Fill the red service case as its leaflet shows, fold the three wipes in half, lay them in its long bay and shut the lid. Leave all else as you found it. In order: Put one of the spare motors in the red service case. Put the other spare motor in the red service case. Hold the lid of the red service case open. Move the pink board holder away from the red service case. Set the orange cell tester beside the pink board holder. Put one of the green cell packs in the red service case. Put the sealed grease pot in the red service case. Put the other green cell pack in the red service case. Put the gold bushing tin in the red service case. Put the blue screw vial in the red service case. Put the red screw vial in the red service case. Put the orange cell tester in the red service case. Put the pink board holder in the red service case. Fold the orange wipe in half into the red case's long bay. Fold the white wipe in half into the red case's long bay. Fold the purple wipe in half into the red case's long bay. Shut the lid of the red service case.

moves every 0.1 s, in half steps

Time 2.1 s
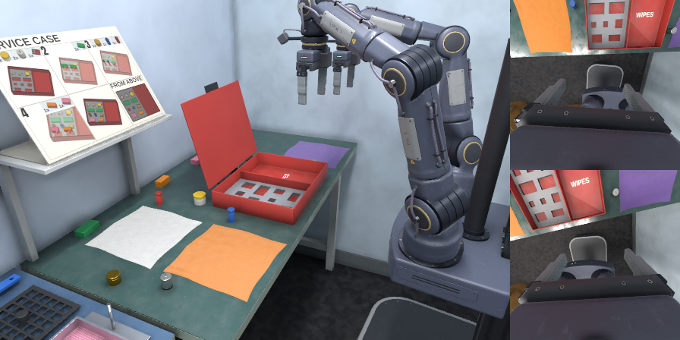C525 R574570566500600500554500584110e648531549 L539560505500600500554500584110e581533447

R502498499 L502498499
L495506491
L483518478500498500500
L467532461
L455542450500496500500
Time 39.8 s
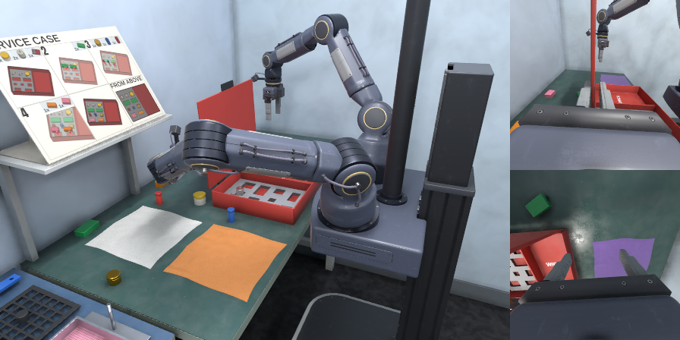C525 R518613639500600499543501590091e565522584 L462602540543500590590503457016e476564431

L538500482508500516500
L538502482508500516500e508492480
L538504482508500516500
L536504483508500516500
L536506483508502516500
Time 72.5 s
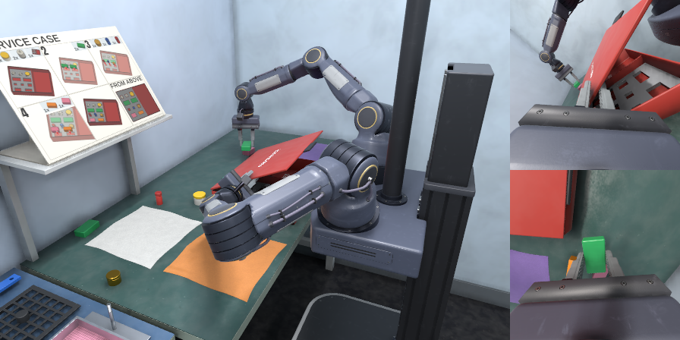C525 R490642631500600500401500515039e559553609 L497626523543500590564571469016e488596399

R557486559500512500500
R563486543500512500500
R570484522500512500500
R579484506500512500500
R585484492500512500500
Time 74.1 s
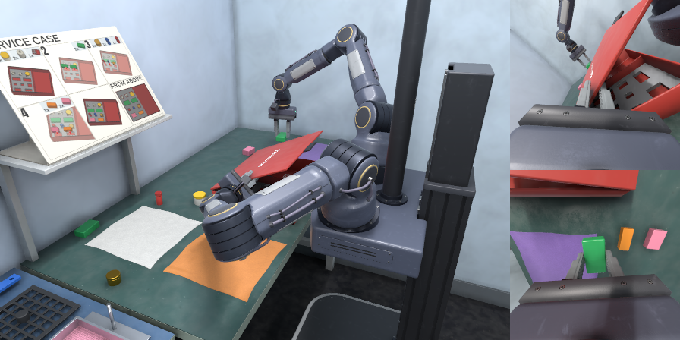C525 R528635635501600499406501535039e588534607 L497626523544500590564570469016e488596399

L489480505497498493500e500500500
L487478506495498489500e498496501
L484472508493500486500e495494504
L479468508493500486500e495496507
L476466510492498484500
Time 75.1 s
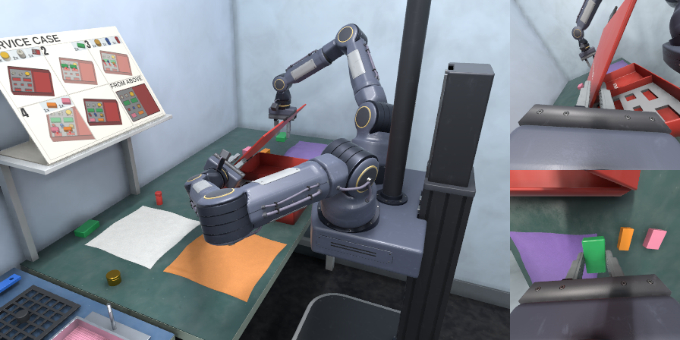C525 R528635635500600500406500535039e588534607 L487612527543500590579548462016e485589404

L469474515492500484500
L469476515492500484500
L469478515492498484500
L469480513492498484500
L467482514492500484500
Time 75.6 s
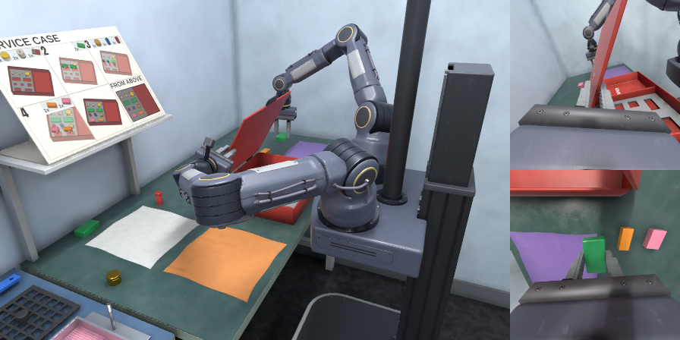C525 R528635635500600500406500535039e588534607 L479606531543500590585533459016e482583409

L468484516492500484500
L468486516492500484500
L468488516492500484500
L466490517492498484500
L466492517492498484500
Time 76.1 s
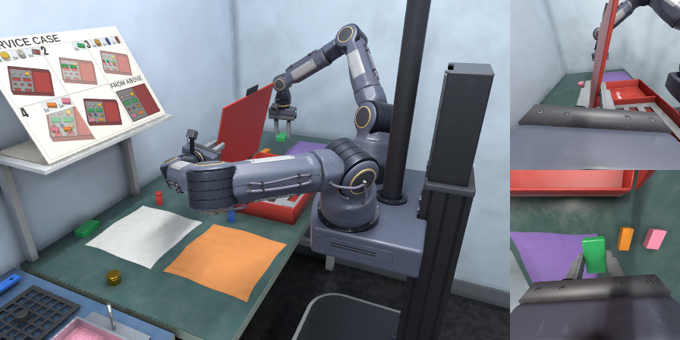C525 R528635635500600500406500535039e588534607 L469603536543500590589517457016e478579416

L468494516493500486500
L466496517493500486500
L466498517492500484500
L466500517492500484500
L466500517492500484500
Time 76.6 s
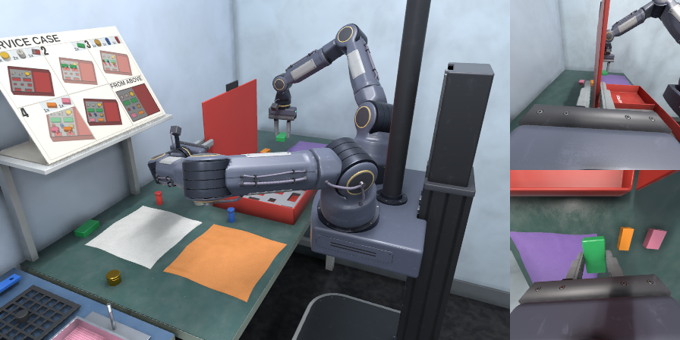C525 R528635635500600500406500535039e588534607 L460602540543500590590501457015e475579424

L467502514493500486500
L472504511494500487500
L477504511495498489500
L484502508496498491500
L489502505497500493500
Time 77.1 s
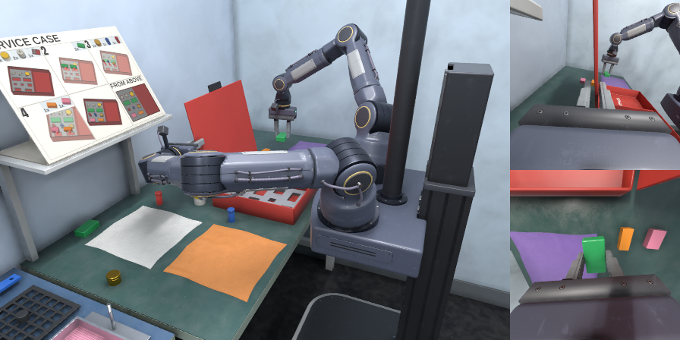C525 R528635635500600500406500535039e588534607 L453603544543500590590488457015e473580431

hold
hold
L502498499
hold
L500498496502500499520
L493498481
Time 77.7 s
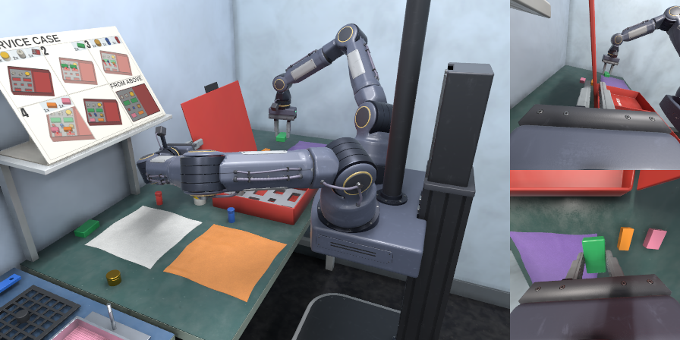C525 R528635635500600500406500535039e588534607 L452604544543500590589486457015e472580432

L484498461500500500532
L476500445
L474506441499500503526
L478524450493502508500
L487544464485504516503
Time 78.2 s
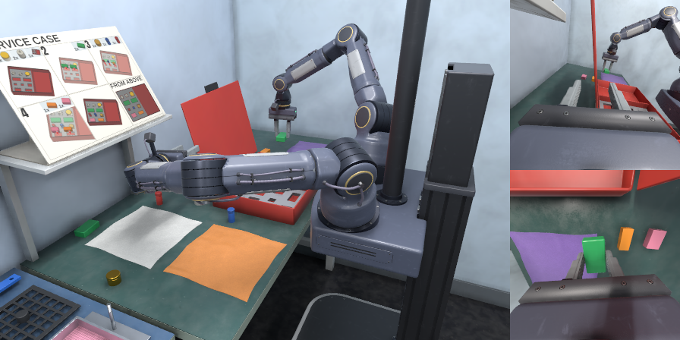C525 R528635635500600500406500535039e588534607 L446606532543503590589487457053e474580427

L493562477481504520500
L497572484478504524503
L496578487475506527500
L497576488475506527500
L498570492474506524500
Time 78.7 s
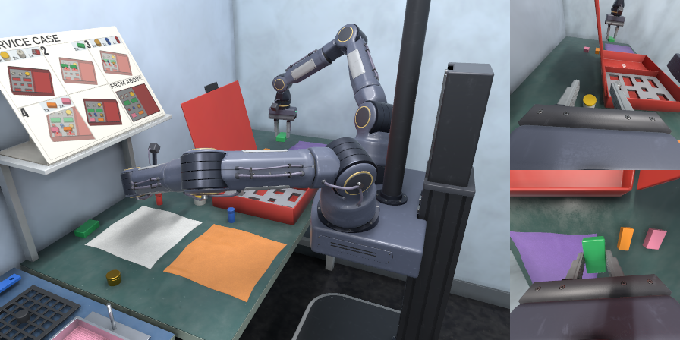C525 R528635635500600500406500535039e588534607 L444625527544530585589498454059e473578430

L499562498473508522500
L497554504472508520500
L498552505471510518500
L499548507471510518500
L500546509471510518500
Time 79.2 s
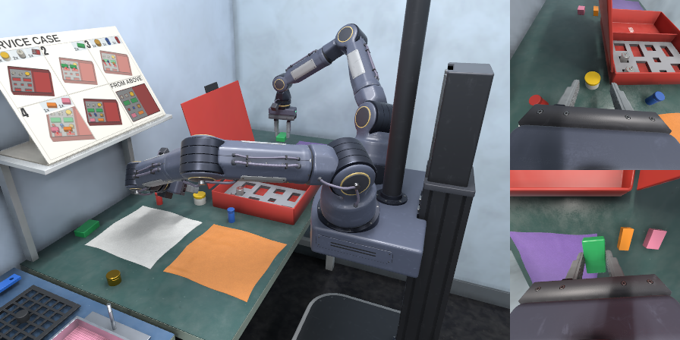C525 R528635635500600500406500535039e588534607 L443640528543557570585501447059e472574439

L499544512471512518500
L499542512473512518500
L501540515475512517500
L501532515479510517500
L502522513485508514500
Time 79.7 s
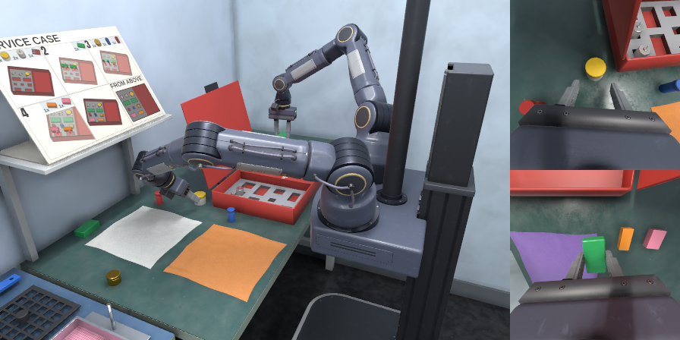C525 R528635635500600500406500535039e588534607 L443651532538578550579501439059e471571453

L503514510489506510500
L502508504
L501502502498500501500
hold
hold
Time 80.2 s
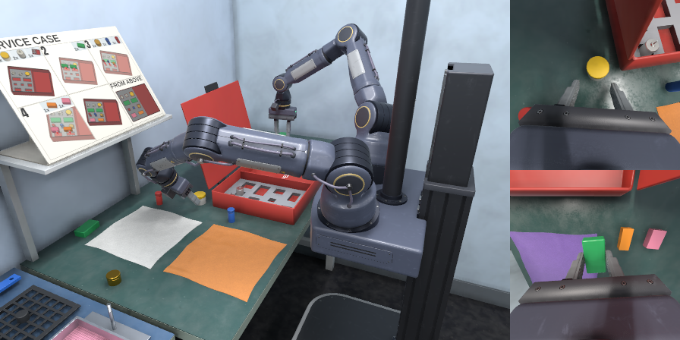C525 R528635635500600500406500535039e588534607 L443653534536582545577500437059e471571457

hold
hold
L501498497
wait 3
L505500502
L512502507
L518502514
L519502517498502501500
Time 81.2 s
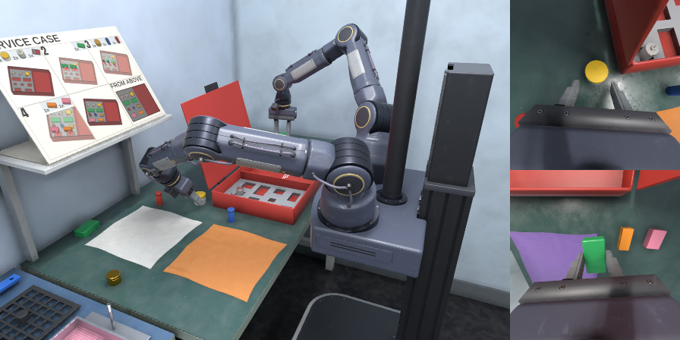C525 R528635635500600500406500535039e588534607 L445654536536582545577500437059e471570458

L519504517
L519504517500500500497
L519504515500500500500
L516502515
L511502510
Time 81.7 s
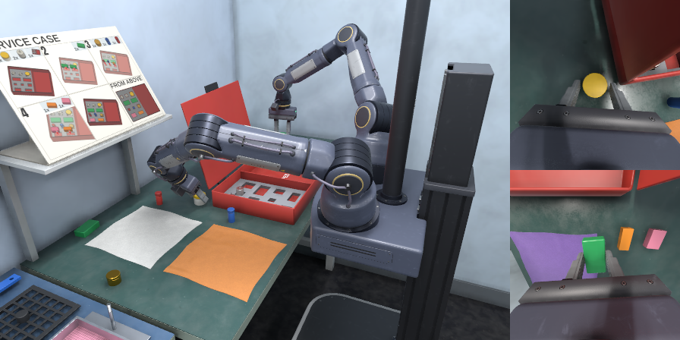C525 R528635635500600500406500535039e588534607 L449655540536582544577500436056e472570460

L510500506
hold
L503498501
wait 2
L501498497500500500497
hold
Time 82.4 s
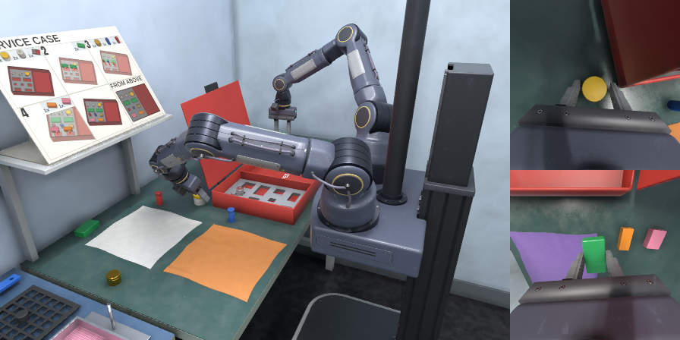C525 R528635635500600500406500535039e588534607 L450655541537582544577500436056e472570461

hold
L501498497500500500497
hold
L502498499500500500497
hold
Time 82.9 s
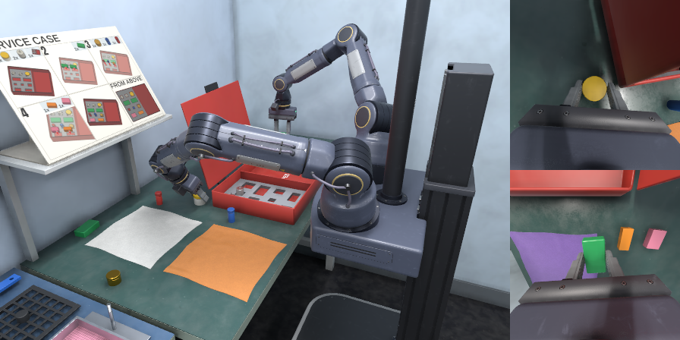C525 R528635635500600500406500535039e588534607 L450655541537582544577500436047e472570461

L502500499500500500497
hold
L501500497500500500497
hold
L501500497500500500497
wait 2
L491486482
L483474464500498500500
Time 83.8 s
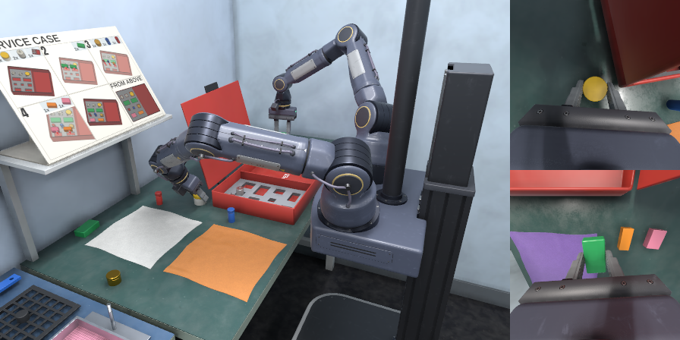C525 R528635635500600500406500535039e588534607 L449654540537582544577500436043e472569460

L484470448500488500500
L494472441500476500500
L508472438502468499500
L523468447502468499500
L541462456500468500500
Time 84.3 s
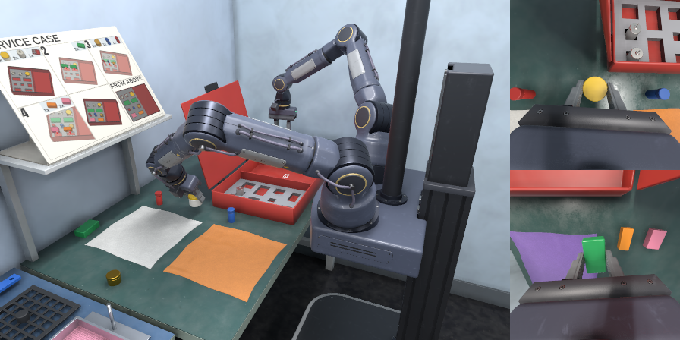C525 R528635635500600500406500535039e588534607 L449647526527582551589500454043e476557444

L556458469500470500500
L565456478500470500500
L566456486500470500500
L563464505500476500500
L559474525499480498500
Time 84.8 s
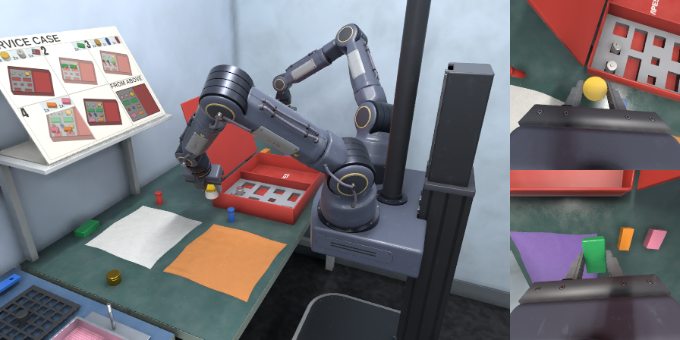C525 R528635635500600500406500535039e588534607 L465637521512582556598501479043e488538436

L553484550499484498500
L547492564500488500500
L547494575500490500500
L545496576500488500500
L544496577500488500500
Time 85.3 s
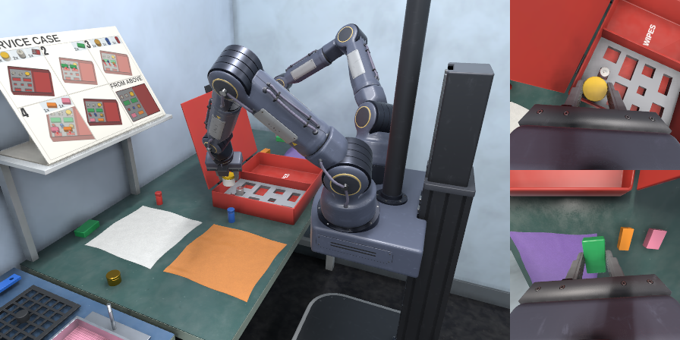C525 R528635635500600500406500535039e588534607 L477634538505582557600500491043e491531451

L544496577500488500500
L543496575500488500500
L545500574502488499500
L538512564503490501500
L529530550501492502500
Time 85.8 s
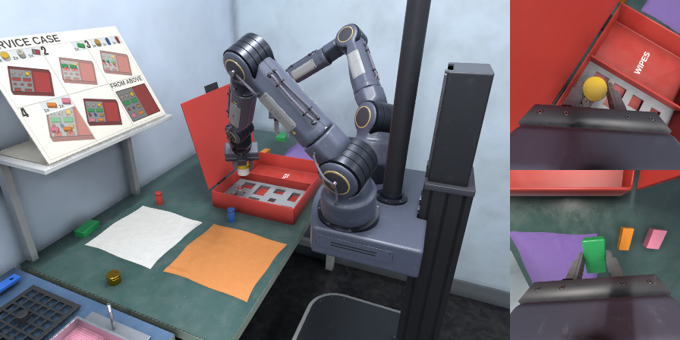C525 R528635635500600500406500535039e588534607 L488635558499582558600499502043e498528473

L520546532
L513556518
L506548508
L504534503
L503516501
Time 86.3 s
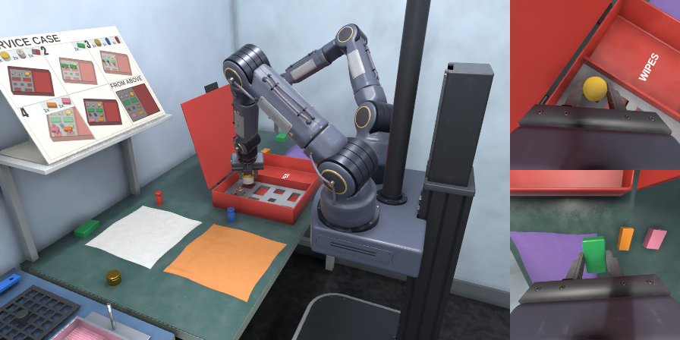C525 R528635635500600500406500535039e588534607 L491647564498582557600500504043e496536484

hold
L501498497
hold
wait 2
L500500500
L500504500
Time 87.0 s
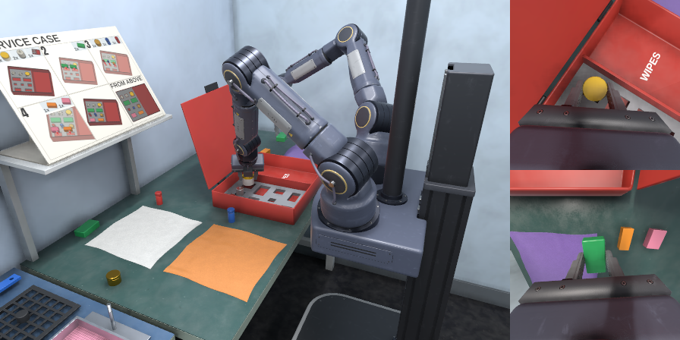C525 R528635635500600500406500535039e588534607 L491648564498582557600500504043e495536484

L501508502
L500508500500498500500
L502506499
L501506497
L501506497
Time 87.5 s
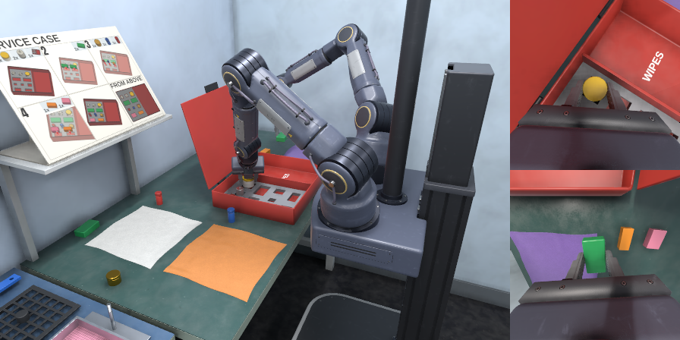C525 R528635635500600500406500535039e588534607 L491651564497582557600500505043e495538486

L501506497
L501506497
L501506497
L499506498
L499506498
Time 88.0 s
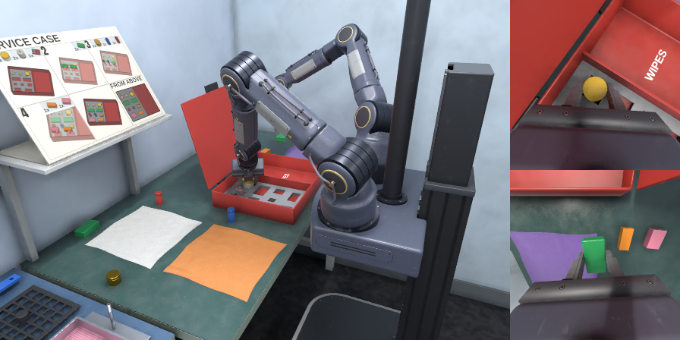C525 R528635635500600500406500535039e588534607 L491653564497582557600500505043e494540487

L501506497
L502506499
L501506497
L501498497
hold
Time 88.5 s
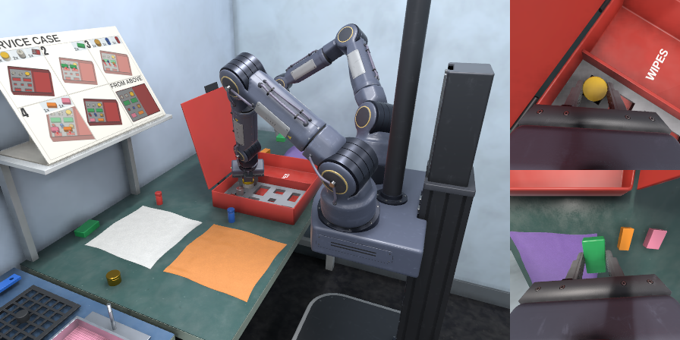C525 R528635635500600500406500535039e588534607 L491653564497582557600500505043e493540487

hold
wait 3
L502498499500500500509
hold
hold
hold
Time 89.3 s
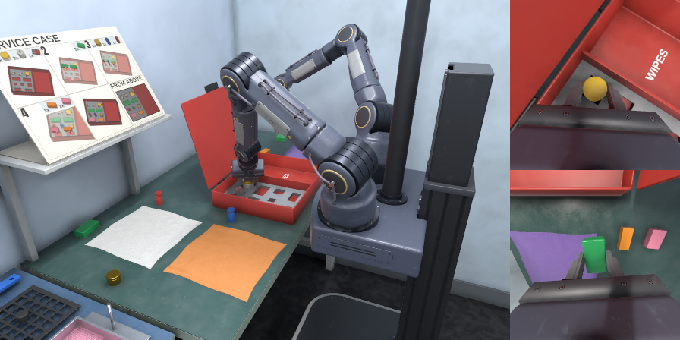C525 R528635635500600500406500535039e588534607 L491653564497582557600500505043e494540487

hold
hold
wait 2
R497498484 L499474494
R491498467 L497448490500500500504
R488496452500502500500 L494426483
